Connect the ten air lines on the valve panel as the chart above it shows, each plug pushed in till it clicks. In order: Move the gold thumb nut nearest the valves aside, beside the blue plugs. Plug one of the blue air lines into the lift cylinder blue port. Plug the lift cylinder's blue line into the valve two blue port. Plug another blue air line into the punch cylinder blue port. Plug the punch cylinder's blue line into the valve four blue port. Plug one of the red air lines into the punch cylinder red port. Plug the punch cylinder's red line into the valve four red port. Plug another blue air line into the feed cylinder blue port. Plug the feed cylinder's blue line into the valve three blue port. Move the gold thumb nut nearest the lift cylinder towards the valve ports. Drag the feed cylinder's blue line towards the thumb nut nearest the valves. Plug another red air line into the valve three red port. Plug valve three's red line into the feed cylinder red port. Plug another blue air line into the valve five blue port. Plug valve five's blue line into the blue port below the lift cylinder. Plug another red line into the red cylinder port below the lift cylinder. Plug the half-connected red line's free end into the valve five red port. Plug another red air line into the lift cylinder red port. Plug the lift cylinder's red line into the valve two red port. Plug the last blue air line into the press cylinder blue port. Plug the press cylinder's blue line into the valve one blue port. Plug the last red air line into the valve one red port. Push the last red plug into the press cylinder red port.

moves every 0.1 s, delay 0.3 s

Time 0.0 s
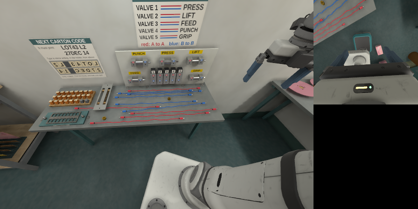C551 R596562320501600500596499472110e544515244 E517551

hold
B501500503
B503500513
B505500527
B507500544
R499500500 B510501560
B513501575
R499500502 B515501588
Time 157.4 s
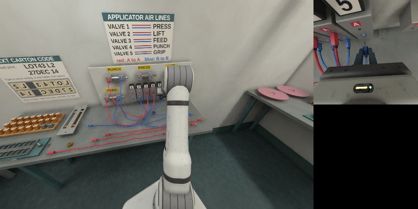C537 R508631442479587545597513521015e519540332 E471537

hold
hold
hold
hold
hold
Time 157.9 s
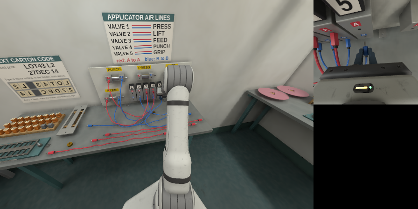C537 R508631442479587545597513521015e519540332 E471537

hold
R500502504501501501500
R499504509
R499504511
R498501511
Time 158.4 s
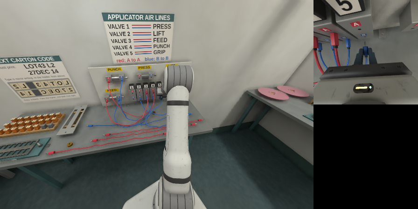C537 R508632443478586545597514520015e519541333 E471537

R498499510
R498500510
R498501512
R497501513
R497501513
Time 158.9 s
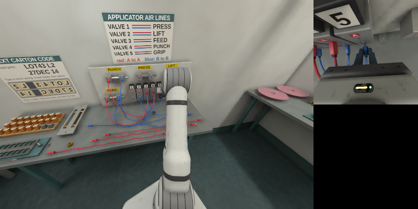C537 R507632447478586546597514520015e519543336 E471537

R498501512
hold
R498500510
R499500505
R500500500
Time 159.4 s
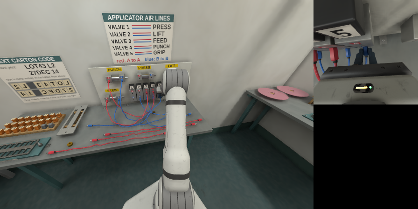C537 R506632451478587543597514520015e518546340 E471537

hold
R500500499
hold
hold
hold
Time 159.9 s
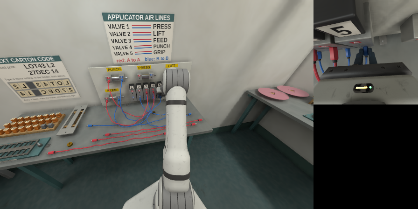C537 R506632450478586546597514520015e518545338 E471537

hold
hold
hold
R500499499500500500510
R500499499500500500506
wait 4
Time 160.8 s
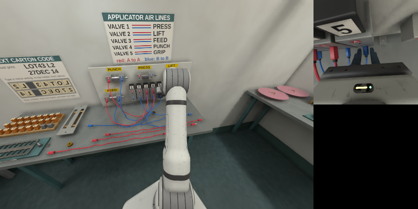C537 R506632449478586546597514520025e518545338 E471537

R501500498
R501500496
R501500495500500500479
hold
hold
hold
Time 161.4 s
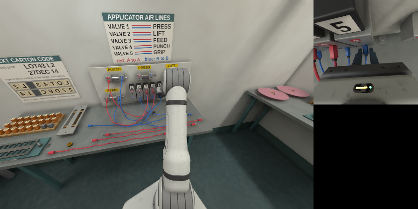C537 R507632448478586546597514520021e518544337 E471537

hold
hold
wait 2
R500500502498500500500
R499500504497500500500
R499500507498500500500
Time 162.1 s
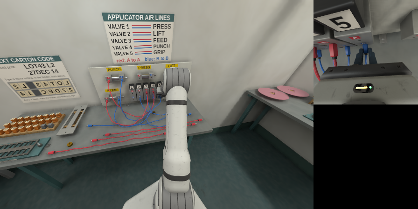C537 R507632448478586546597514520015e518544337 E471537

R498501510
R498501510501500500500
hold
R499500505
R500500500
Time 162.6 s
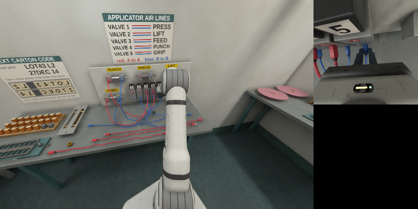C537 R507632449479589541597514520016e518546340 E471537

R500500499
hold
R500500499
hold
hold
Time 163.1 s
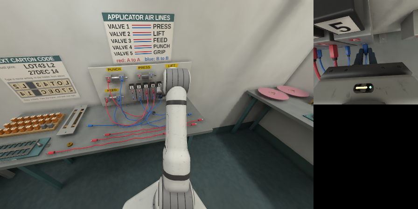C537 R507632448479588543597514520015e518545338 E471537

R500500498
R501500497
hold
hold
hold
R501500497499500500511
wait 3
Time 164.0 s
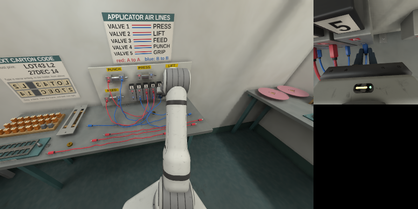C537 R507632448478587543597514520015e519544337 E471537

hold
hold
R502496491
R506490474500501500500
R510483462500502499500
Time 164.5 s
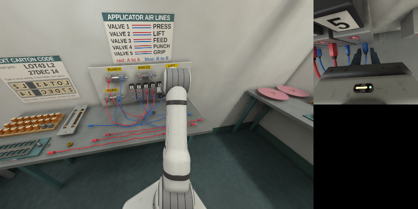C537 R507633447478588543597514520026e519544337 E471537

R511480459500503499500
R510479460500505499500
R510475460500508499500
R509469460500511499500
R509465461500514498500
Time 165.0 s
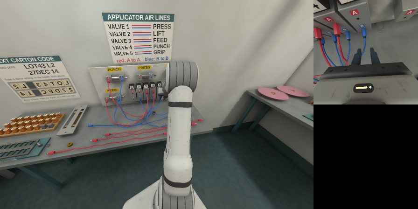C537 R512625430481588544598513515026e519533320 E471537

R510464462500517498500
R515467464500518498500
R523475468499519497500
R531485473499520497500
R540496479499520497500
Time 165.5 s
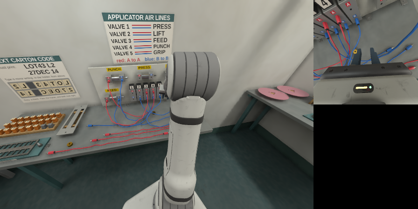C537 R517609411494587548599511492026e518524299 E471537

R548507484499519497500
R552515491500519497500
R554520497500519497500
R552522504499519497500
R548523511498520497500
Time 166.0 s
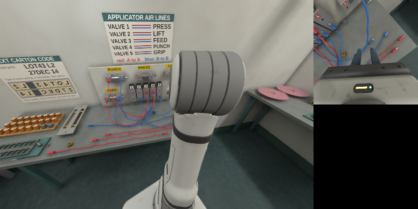C537 R537606399515588546591507458026e519522286 E471537

R542526519499520497500
R536530524499519497500
R528534522499515498500
R518536515500511498500
R509537508500507499500
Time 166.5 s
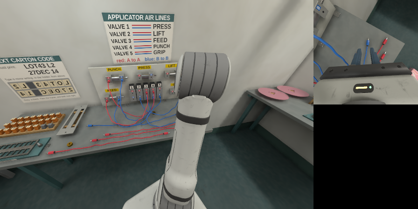C537 R563620406535587535568502427026e525526305 E471537

R502538504500504499500
R500530501
R499514499
hold
R500500500
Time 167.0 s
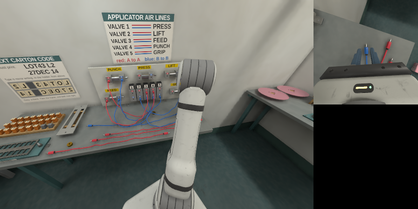C537 R568639410540587530559500419026e528533319 E471537

hold
R501506501500502500500
R502516502499504500500
R503520502499504500500
R502516501
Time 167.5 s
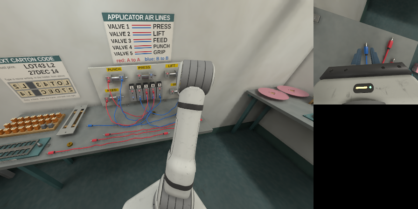C537 R568640410540586530558501419026e528534321 E471537

R501511499
R500510500
R500507500
hold
hold
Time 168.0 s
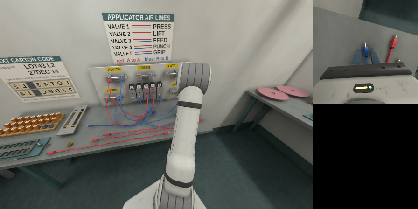C537 R569648411541587528555500417026e529537326 E471537

R500500500500500500474
hold
hold
R500500500
hold
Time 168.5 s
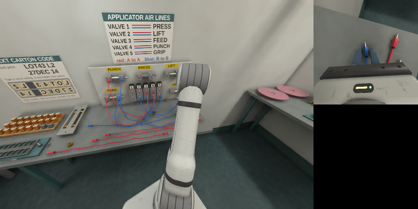C537 R569649411541587528555500417020e530537326 E471537

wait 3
R507482502500498500500
R515465504500495500500
R517457504501492501500
R513460506501488502500
R505470508501484502500
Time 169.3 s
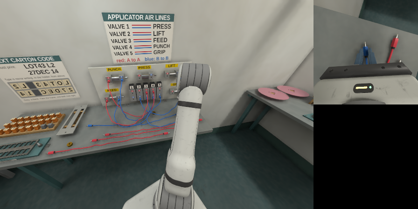C537 R570647411541587528556500417014e530536325 E471537

R498481508502482502500
R494487510502481502500
R493487511501480502500
R494488511501480502500
R494491510501480502500
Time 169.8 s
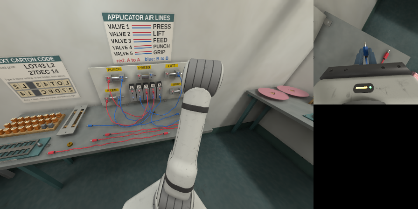C537 R574628415529587539576503436014e532531315 E471537

R495494508501480503500
R496495508501480503500
R496497509501479503500
R495498511500479502500
R493501519500480502500
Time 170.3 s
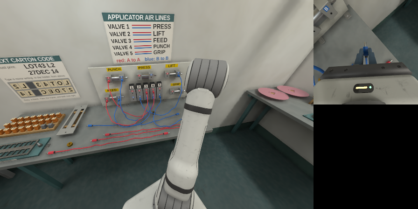C537 R571623420510587548594508467014e535532315 E471537

R492503528500482502500
R491506535500485502500
R491507537500488502500
R491507538501491501500
R492507538501493501500
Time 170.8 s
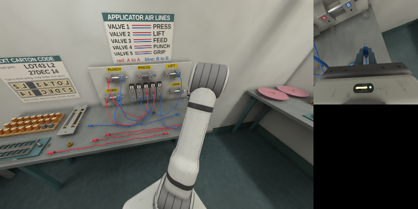C537 R567624430489587547599511502014e540539325 E471537

R491508538500493501500
R492507535500493501500
R495505522
R498501507
hold
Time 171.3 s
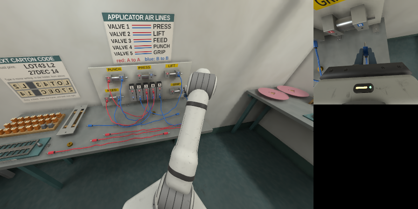C537 R563627448481587545598513516014e543550339 E471537

hold
hold
R500499500500499500500
R500499502
R499499505
